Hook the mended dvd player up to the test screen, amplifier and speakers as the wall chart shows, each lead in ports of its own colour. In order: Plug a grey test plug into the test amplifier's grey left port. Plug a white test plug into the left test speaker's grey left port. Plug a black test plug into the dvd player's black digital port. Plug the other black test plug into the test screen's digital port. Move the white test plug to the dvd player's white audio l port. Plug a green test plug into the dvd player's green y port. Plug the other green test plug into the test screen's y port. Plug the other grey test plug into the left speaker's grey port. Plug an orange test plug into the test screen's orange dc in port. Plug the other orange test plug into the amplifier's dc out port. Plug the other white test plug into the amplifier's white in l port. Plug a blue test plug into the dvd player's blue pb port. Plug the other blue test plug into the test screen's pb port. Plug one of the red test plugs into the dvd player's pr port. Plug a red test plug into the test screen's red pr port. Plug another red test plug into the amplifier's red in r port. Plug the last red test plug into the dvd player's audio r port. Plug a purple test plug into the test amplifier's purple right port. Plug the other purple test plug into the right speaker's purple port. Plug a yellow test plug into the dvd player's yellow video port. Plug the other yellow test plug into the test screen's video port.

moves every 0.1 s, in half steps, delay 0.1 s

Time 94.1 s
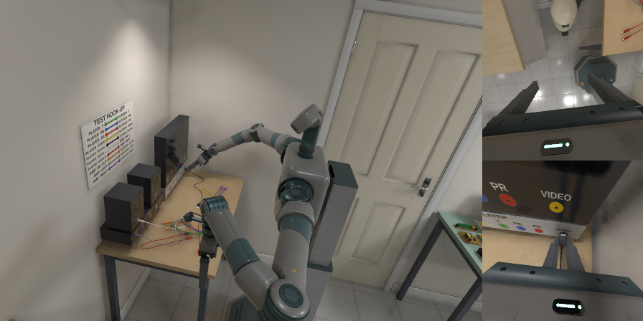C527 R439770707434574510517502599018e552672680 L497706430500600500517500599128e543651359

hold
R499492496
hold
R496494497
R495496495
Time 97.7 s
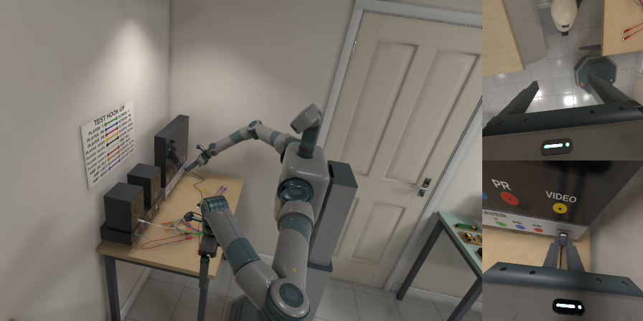C527 R439770707436575515517496598018e548668679 L497706430500600500517500599128e543651359

R492488497
hold
R494484497
R492482497
hold
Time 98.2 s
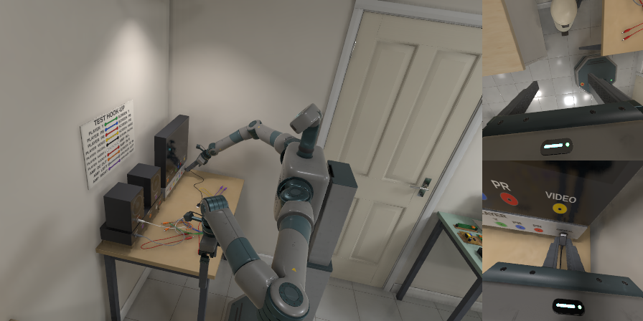C527 R439770707436576515518496598018e548667679 L497706430500600500517500599128e543651359

R492478497
R492480497501498506500
R490482498499498506500
R490488498
R490492498497500508500
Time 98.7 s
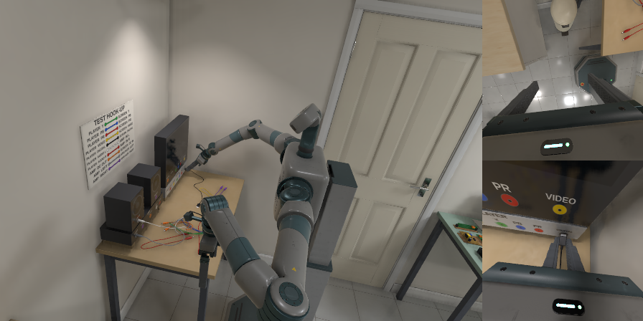C527 R440770707437576514517496598018e549667679 L497706430500600500517500599128e543651359

R490496500497500508500
R490498500497500508500
R492500499497500506500
R492502499497500506500
R492502499495500503500
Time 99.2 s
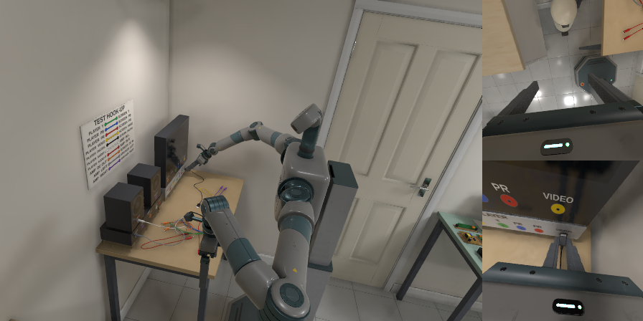C527 R439770707435575512517499599018e550670680 L497706430500600500517500599128e543651359

R492502497495500503500
R492500497
R494498499
R496498499
hold
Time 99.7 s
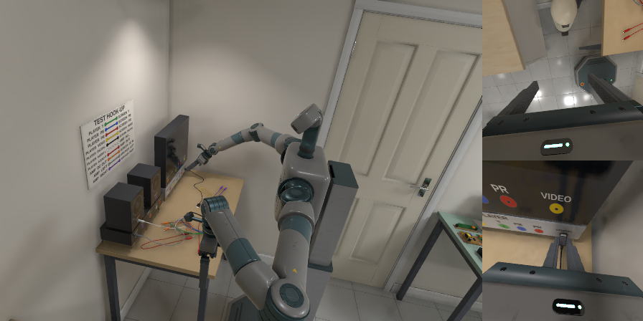C527 R439770707435575510517502599018e551672680 L497706429500600500517500599128e543651359

R496496499
R496494501
R497494504
R497494506
R497492508
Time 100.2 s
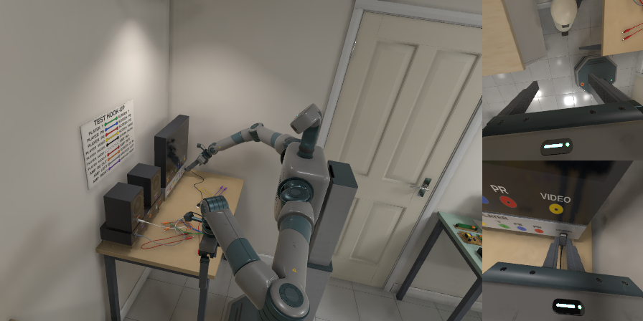C527 R439770707435575509516502599018e551672680 L497706430500600500517500599128e543651359

R499492508
R498490512
R500492514
R499492516
hold
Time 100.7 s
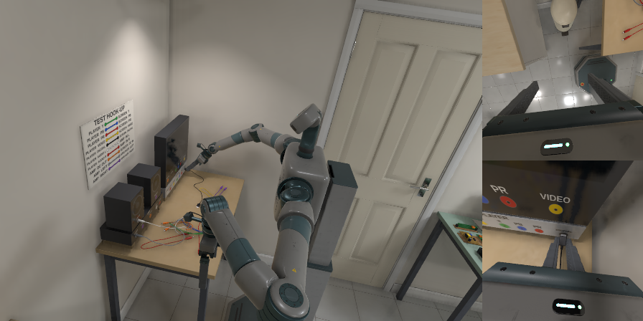C527 R439770707435576508515503599018e552673680 L497706429500600500517500599128e543651359

R499492516501504504500
hold
hold
hold
R513494506502502500500
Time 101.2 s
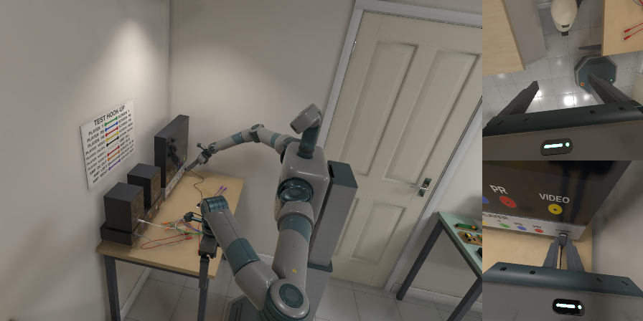C527 R439770707435576507515503599018e552673680 L497706429500600500517500599128e543651359

R520492512502504500500
R524492512501506494500
R525490510500506488500
R523490510501506482500
R516490511501504480500
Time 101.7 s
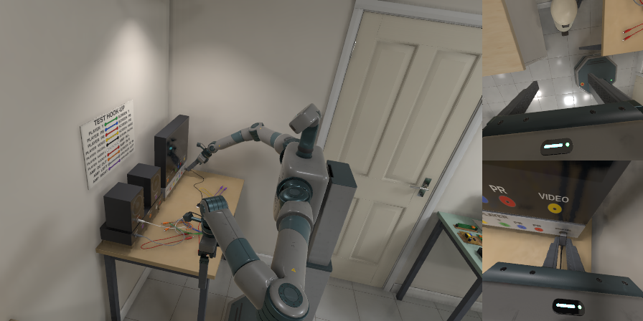C527 R442768709439579509518502598018e552670681 L497706430500600500517500599128e543651359

R506496499500502478500
R502498498500502476500
R502496498500502478500
R504494499500502480500
hold
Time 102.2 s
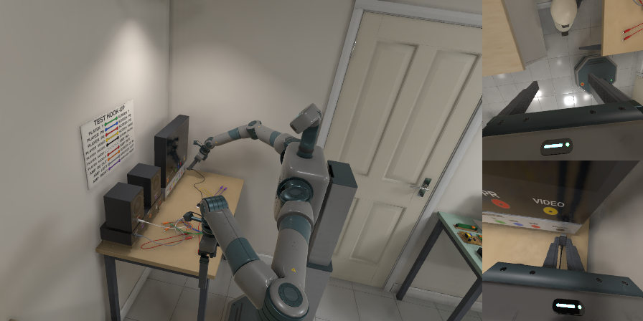C527 R443768709453588510519499598018e546667678 L497706430500600500517500599128e543651359

hold
R502498498
R502498498500500498500
hold
hold
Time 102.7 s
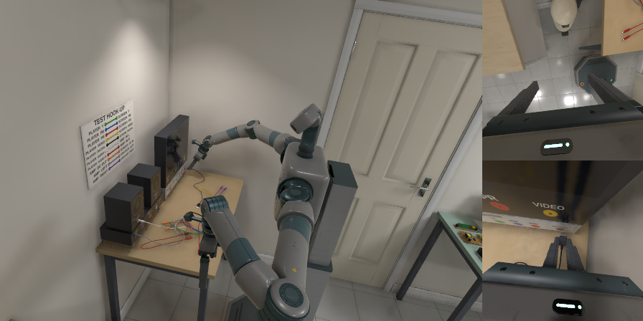C527 R443768709456589510519498598018e544667678 L497706430500600500517500599128e543651359

hold
R500500488498498500500
R500502480496496497500
R500504480496496497500
hold
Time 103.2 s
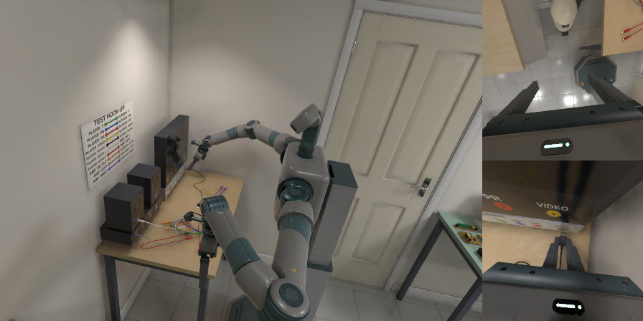C527 R443768706456590508518500598018e543667677 L497706430500600500517500599128e543651359

R501498494498498500500
hold
hold
R502498500
hold
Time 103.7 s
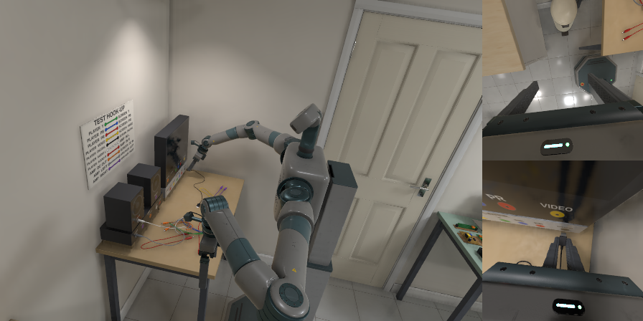C527 R443769706457590507517500599018e543668677 L497706430500600500517500599128e543651359

hold
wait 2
R498496502
R495496503
R491496503
R489498502
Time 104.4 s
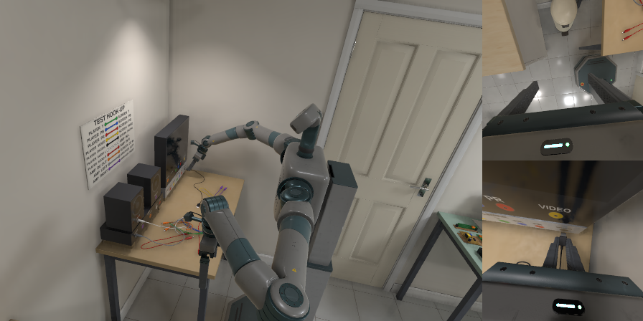C527 R442769707457590507517500599018e542668676 L497706430500600500517500599128e543651359

R487498502
R489498502
R489498502
R487498502
R486500502
